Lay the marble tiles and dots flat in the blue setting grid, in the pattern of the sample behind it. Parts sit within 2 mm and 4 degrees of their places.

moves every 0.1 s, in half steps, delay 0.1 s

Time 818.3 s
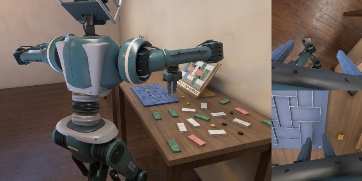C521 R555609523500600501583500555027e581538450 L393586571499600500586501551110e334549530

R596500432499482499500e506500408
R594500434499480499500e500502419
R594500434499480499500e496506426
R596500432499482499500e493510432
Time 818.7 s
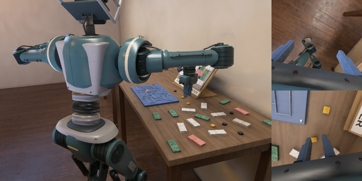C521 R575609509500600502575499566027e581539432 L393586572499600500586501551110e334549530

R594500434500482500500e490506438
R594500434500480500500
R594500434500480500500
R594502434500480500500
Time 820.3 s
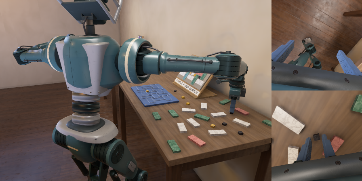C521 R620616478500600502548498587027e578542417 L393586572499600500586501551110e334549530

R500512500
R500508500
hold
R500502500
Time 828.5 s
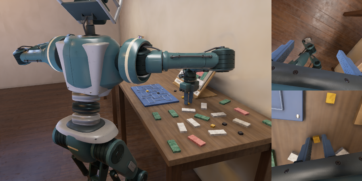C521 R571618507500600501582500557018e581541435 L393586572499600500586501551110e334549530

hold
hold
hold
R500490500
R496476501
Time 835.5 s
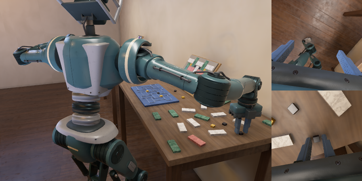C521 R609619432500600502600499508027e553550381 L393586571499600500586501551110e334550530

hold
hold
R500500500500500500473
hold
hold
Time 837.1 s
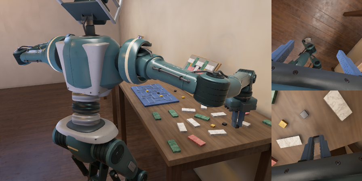C521 R602611439500600502599499510015e553550381 L393586572499600500586501551110e334549530

R424490585500494500500e520500517
R422498584500496500500
R424498585500496500500
R422500586501496501500
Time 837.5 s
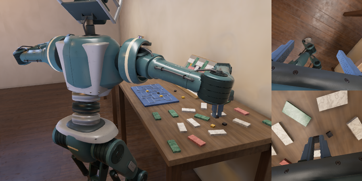C521 R586610457501600501599499514015e558548386 L393586571499600500586501551110e334549530

R422500586501496501500
R424500585501494501500
R422500584500494500500
R421500585501496499500
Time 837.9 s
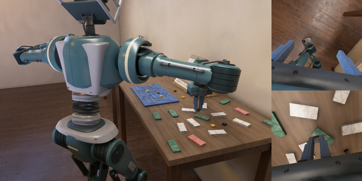C521 R569610474500600501598500518015e569544399 L393586571499600500586501551110e334549530

R422500586503496500500
R422500586501496501500
R421500588501496501500e538476625
R421500585501494501500e526474633
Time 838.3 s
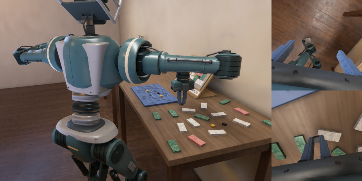C521 R552610492500600501598500520015e579540423 L393586572499600500586501551110e334549530

R422498586501494501500e516476632
R421498585501496501500e502486634
R421500585501496501500e491488631
R419502584501494501500e479492628
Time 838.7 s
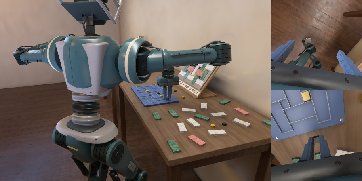C521 R536609510500600501597500524015e581536451 L393586571499600500586501551110e334550530

R427506577
R437508567500496500500
R457506547500496500500
R474506528
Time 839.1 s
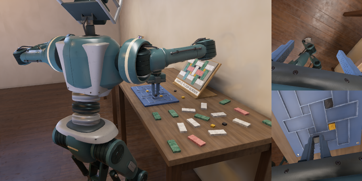C521 R523611524500600500596500527015e575536472 L393586572499600500586501551110e334550530

R489504511501498501500
hold
hold
hold
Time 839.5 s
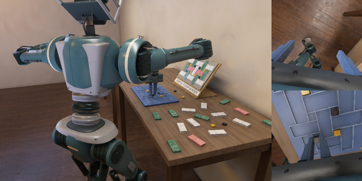C521 R522611525499600501596501528015e574537474 L393586572499600500586501551110e334550530

hold
R501506499
R503514500
R501518501
R500514500
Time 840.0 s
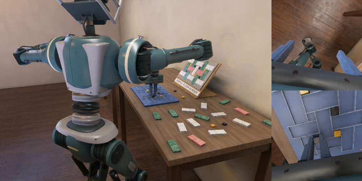C521 R522613525499600500596501528015e574538474 L393586572499600500586501551110e334550530

R500510500
R500506500
hold
R500502500500500500510
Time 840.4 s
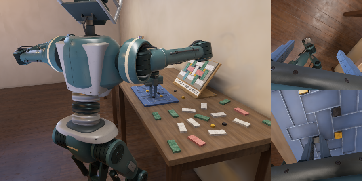C521 R522615525499600501596501528015e574539474 L393586572499600500586501551110e334550530

R500500500500500500508
hold
hold
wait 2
R500490500
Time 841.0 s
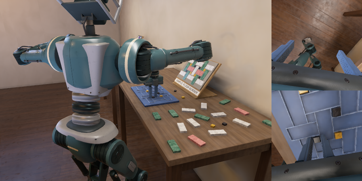C521 R522615525499600501596501528023e574539474 L393586572499600500586501551110e334550530

R503480497500500500504
R516476479500496500500
R533480460500492500500
R552486436500490500500e528486417
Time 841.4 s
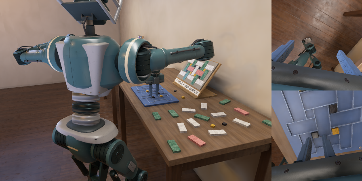C521 R525611521499600501595501530027e576537468 L393586572499600500586501551110e334550530

R564490422499488499500
R569494413499488499500
R572498411500488500500
R572500411500488500500
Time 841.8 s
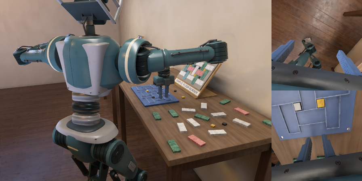C521 R539609504499600501592500538027e581537443 L393586572499600500586501551110e334550530

R572500411499488499500
R572500411499488499500
R569500411499488499500
R569500411499488499500
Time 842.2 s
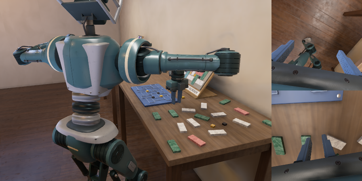C521 R554609485500600502589499547027e576542413 L393586572499600500586501551110e334550530

R569502411500488500500
R571502409499488501500e432530393
R569500411497488500500e434528411
R569502413499486499500e435524427
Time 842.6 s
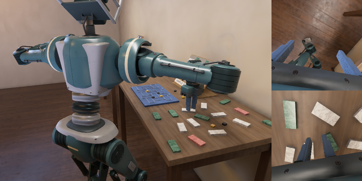C521 R568610467499600502584499554027e563547391 L393586571499600500586501551110e334549530

R569506413499486499500e436518434
R564512419500488500500e447514454
R555516430500488500500e460506467
R538516450499490499500e473500478
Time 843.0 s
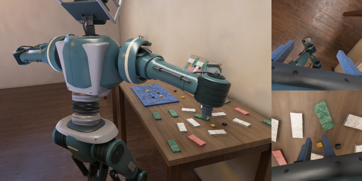C521 R582612450500600503579499562027e551550380 L393586571499600500586501551110e334550530

R522512471499492499500e486498488
R509508489e496504499
Re500502500
R501500501
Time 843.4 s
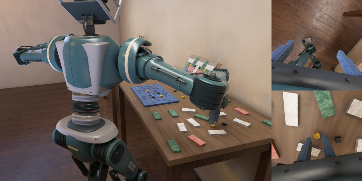C521 R585614446500600502577498564027e549551379 L393586572499600500586501551110e334549530

hold
R500500500
R499510501
R499518501
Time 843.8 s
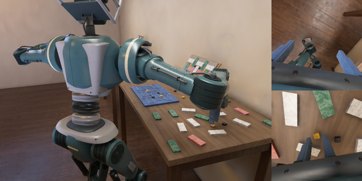C521 R585615446500600502577498564027e549550379 L393586572499600500586501551110e334549530

R499520501
R500516500
R500510500
R500508500
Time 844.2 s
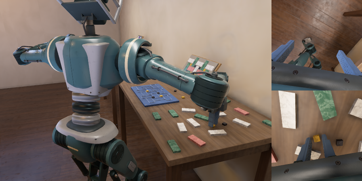C521 R585618447500600502577498564027e550550379 L393586572499600500586501551110e334549530

hold
hold
hold
R500500500500500500473
hold
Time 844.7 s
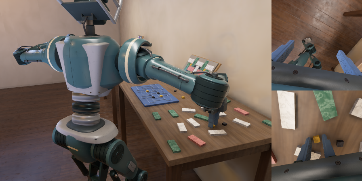C521 R585619447500600502577498564026e550550379 L393586572499600500586501551110e334549530

hold
hold
hold
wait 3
R500490500
